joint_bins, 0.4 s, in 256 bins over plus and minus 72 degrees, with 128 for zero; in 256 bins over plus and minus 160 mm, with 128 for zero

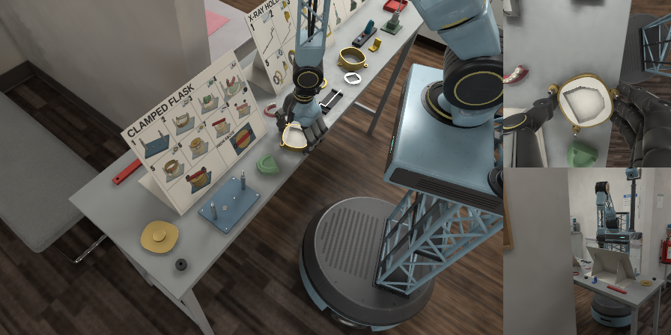R joints -2 41 -2 143 -15 -4 -146, 429 2 26, 0 -1 -100, -95 31 0, 94, tips 0 -61 176, 30 60 178, 0 56 178, -30 56 178. Torso joints 655. Base. Camera 303 749 924, 20 -53 -83, -93 -36 0

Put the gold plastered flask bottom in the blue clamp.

128 128 128 128 128 128 128 129 128 137 128 128 127 128 128 124 128 128 124 128 128 128 128 128
